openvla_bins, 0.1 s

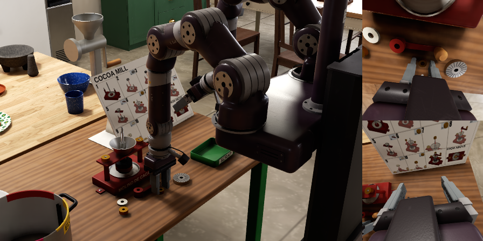R 17 -65 1770, -57 43 69, 60 -36 72, 94. L -66 211 1572, 0 89 46, 68 -33 65, 34. Base. Camera 1786, 0 -89 -45

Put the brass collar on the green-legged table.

128 128 128 128 128 128 255 122 119 122 128 160 144 85 128 128 128
